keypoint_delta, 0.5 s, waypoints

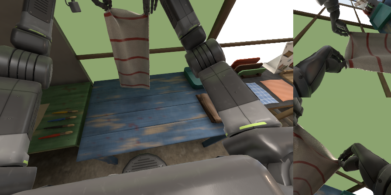R -1 135 668, -6 90 43, -12 -43 89, 0, tips 16 42 123, 22 55 127, 3 56 127, -13 47 122, -28 49 109. L -195 110 638, 0 69 73, -91 31 -29, 0, tips 20 -47 122, 20 -62 127, 4 -49 122, -12 -50 122, -28 -53 109. Base. Head -8 52. Camera 1479, 0 79 61, 100 0 0

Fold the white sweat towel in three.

R500508509t505535480i497474488m502486493r500500500l500501500 L496512511t501469481i500527488m501504498r500499500 B500499500 E499500
